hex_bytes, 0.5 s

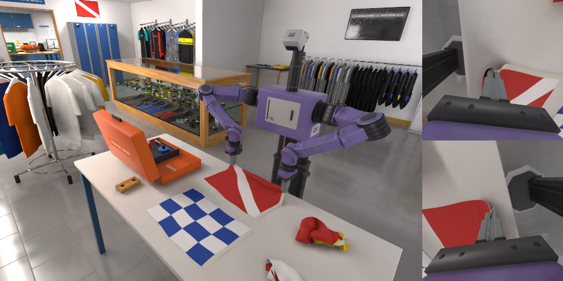R 149 718 1261, 1 100 0, 80 -1 60, 3. L 385 705 982, 1 100 1, -78 1 -62, 2. Base. Camera 776, 1 41 91, 100 -2 0

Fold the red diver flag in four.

87064B71167880780AFFF814A416FE98D811835F41800800800
